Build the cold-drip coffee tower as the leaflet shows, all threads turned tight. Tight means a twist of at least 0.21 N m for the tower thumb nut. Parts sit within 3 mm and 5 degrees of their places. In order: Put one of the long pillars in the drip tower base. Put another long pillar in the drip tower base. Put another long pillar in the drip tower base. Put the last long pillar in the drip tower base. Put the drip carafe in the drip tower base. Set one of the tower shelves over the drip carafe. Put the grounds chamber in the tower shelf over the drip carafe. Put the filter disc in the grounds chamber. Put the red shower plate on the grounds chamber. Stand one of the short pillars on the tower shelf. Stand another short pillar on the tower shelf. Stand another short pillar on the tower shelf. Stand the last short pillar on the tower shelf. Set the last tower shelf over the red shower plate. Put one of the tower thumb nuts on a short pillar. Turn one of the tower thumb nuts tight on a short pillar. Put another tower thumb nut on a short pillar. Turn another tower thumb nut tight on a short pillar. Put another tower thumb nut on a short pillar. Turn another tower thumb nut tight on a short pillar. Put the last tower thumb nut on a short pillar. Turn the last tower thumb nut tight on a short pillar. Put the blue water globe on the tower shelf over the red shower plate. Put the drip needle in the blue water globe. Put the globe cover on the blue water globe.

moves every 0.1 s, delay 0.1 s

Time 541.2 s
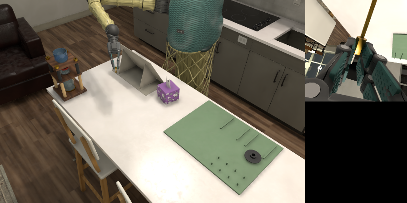C543 R443739594508560421599502511014e392694750

R452473522489529502500
R452474522489529503500
R452474522489530505500
R451474522490530506500
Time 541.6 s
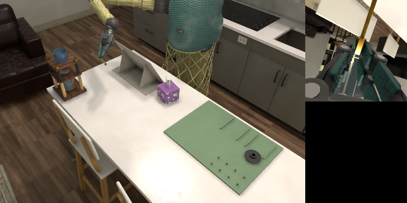C543 R421727604471545416595501469014e392699764

R452473522490530507500
R451472523491530508500
R451473524493530509500e499499489
R452473524494531510500e498500484
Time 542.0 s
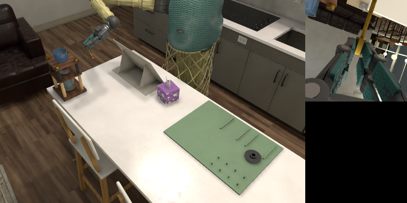C543 R400715615434528431572501431014e392699766

R453473524494531511500
R453473523495530511500
R452475524496529510500
R450482526497525509500
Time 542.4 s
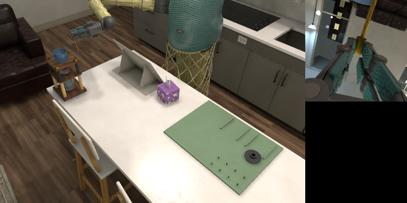C543 R378703626407511465536501407014e392698760

R448490527499519507500
R450499526500511504500
R455506523
R467507517501501500500
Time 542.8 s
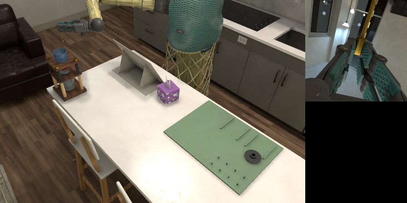C543 R356698637400500492508499400014e392697761

R479504510
R491502503
hold
R501500501
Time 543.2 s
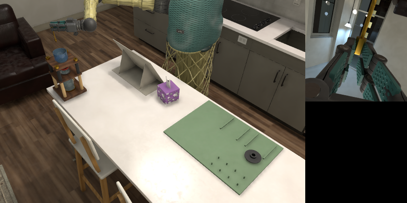C543 R345700643400500492508500400014e392699767

hold
R501499499 B500500501
B500500511
B500500526
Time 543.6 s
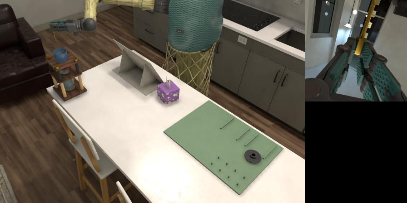C543 R345700643400500492508500400014e392699767

R503500497 B500500537
B500500535
R503499498 B500500520
R501497503
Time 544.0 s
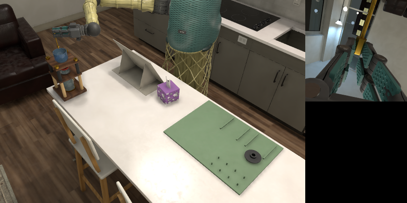C543 R355700620401500483517500401014e391698749

R498498506
hold
hold
hold
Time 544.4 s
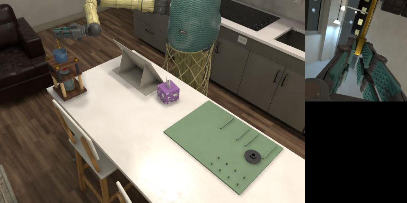C543 R356700620402500482518500402014e391699748

hold
hold
hold
hold
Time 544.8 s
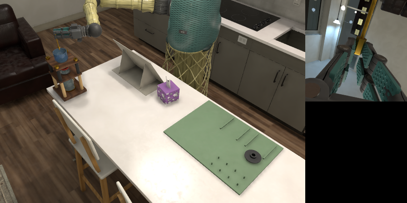C543 R357700619402500482518500402014e390698748

R499508500
R500515500
R501522500
R501528500
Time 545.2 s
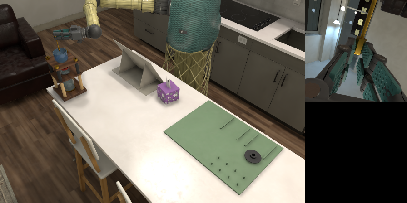C543 R356704619402500482518500402014e390699748

R500529500
R499525501
R500518501
R501512500
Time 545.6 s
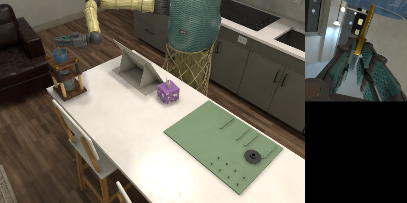C543 R355716619402500482518500402014e390702747

R502505500
hold
R501499500
hold
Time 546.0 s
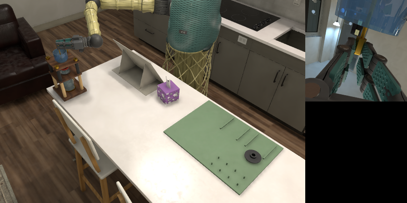C543 R356719619402500482518500402014e390703747

hold
hold
R502499500
R503498499
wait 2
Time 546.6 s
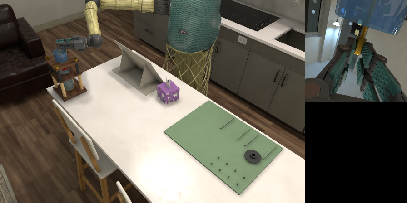C543 R356719619402500482518500402014e390703747

hold
R501502501
R501504501
R501505501
R501504500
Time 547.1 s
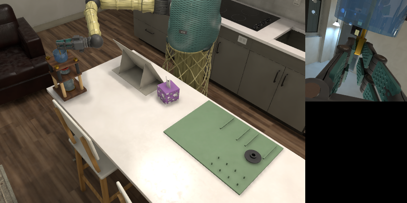C543 R356720619402500482518500402014e390703747

hold
R501500500
hold
hold
R502504500
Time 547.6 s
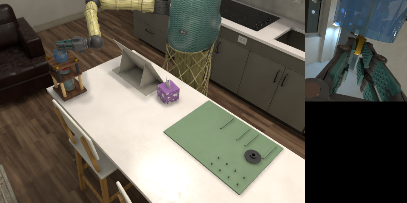C543 R356721619402500482518500402014e390703747

R502508500
R501506500501501500500
R501502500
hold
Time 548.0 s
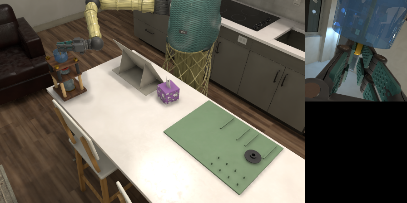C543 R356723619402500483517500402014e390704746

hold
R500500500500500500500
hold
hold
hold
R501499500
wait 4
R501499500500500500522
hold
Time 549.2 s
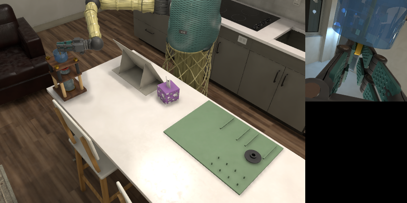C543 R356723619401499483517500401014e390704746

hold
hold
R501494499
R501484499500500499500
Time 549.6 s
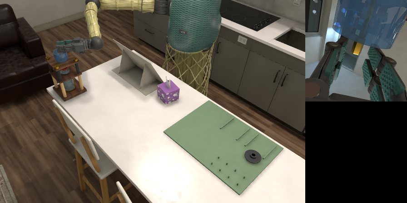C543 R356723619401500483517500401037e390704746

R500479494501502493518
R499480487503505483500
R500485483503505480500
R501490485502504484500
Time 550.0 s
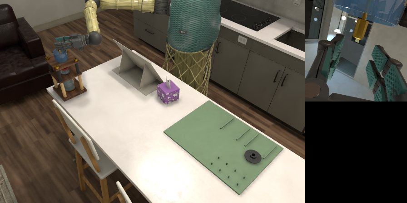C543 R355716617402512487514500401055e390700742

R500495492501502490500
R500498498500501495500
hold
hold
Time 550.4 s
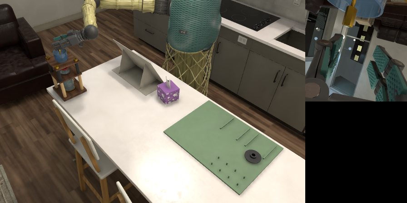C543 R355714613405529491510500400054e391697737

hold
B500500502
B500500507
B500500515
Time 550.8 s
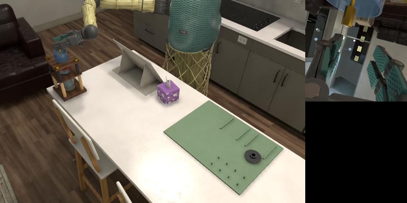C543 R355714612405529491510500400054e391697737

B500500523
R503499497 B500500532
B500500540
B500500547
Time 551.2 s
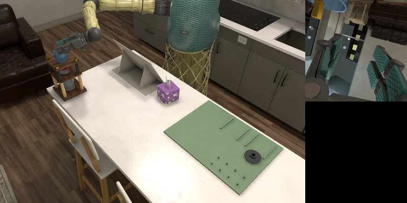C543 R364714597406529484517500401054e392697724

B500500553
R502499499 B500500559
B500500565
R503499499 B500500570
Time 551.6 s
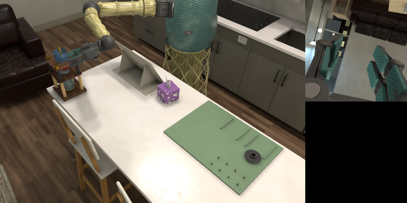C543 R390714564409529469532500405054e397697693

B500500574
R502499500 B500500577
B500500579
B500500580
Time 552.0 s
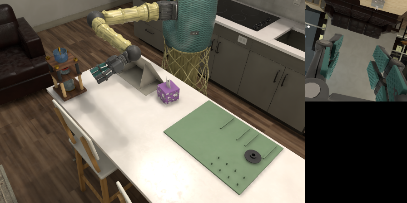C543 R435714526419529450553500415055e412697653

R502499501500499501500 B500500581
B500500581
R501499501500500500500 B500500579
B500500577
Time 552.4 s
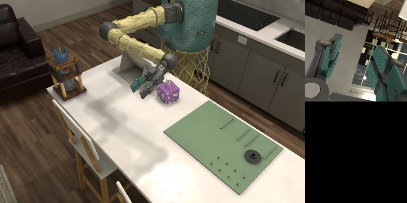C543 R492714497434529431573501431054e438697615

B500500574
B500500570
B500500565
B500500560
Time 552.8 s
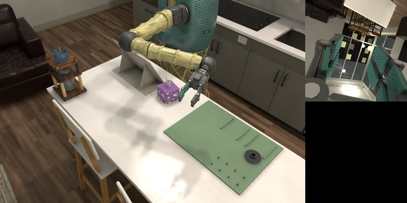C543 R550714484451529418586501449054e471697586

R499499501 B500500554
B500500547
R499499501 B500500540
B500500532
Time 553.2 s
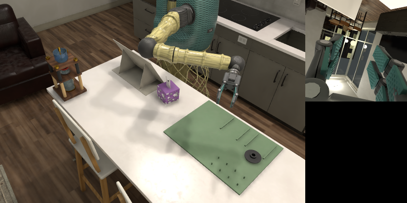C543 R593714483466529411593501464054e498697571

R499499501 B500500524
R498499501 B500500516
R497499501 B500500508
hold
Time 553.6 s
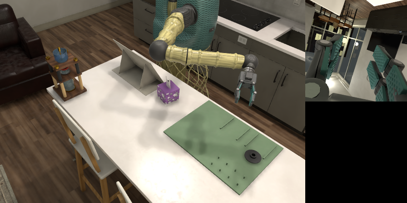C543 R613714485473529408596501472054e511697565

hold
hold
hold
R505513499506502497500
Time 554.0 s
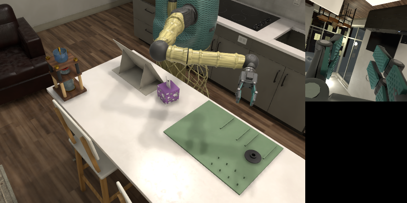C543 R613714485473529408596501472054e511697565

R511528496512503494500
R517544492519504491500
R521556490524506489500
R523559490526507488500
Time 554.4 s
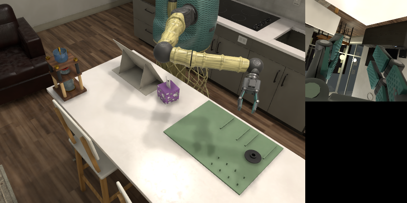C543 R619729482473551418594497467054e517698563

R524560491527507487500e530518493
R524560491527506486500
R523560490526506486500
R523559490526506487500
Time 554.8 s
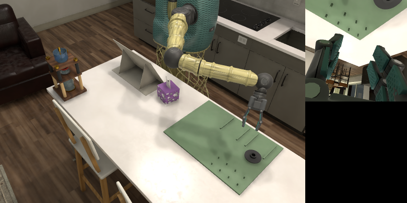C543 R629756477479584449589495455054e531705560

R524558491526506487500
R523553491524506488500e541527500
R519546491520505489500e541529501
R513534494515504491500
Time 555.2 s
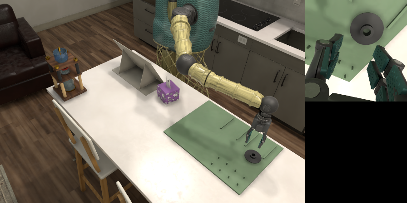C543 R639782473493599487584499445054e549715558

R508522497510502494500
R504510499504501497500
R502502500
R501498501
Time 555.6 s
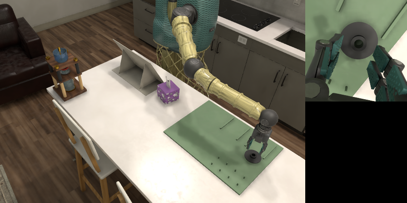C543 R642791471500600500582500442054e560722559

hold
R501501500
R502509500
R502518500
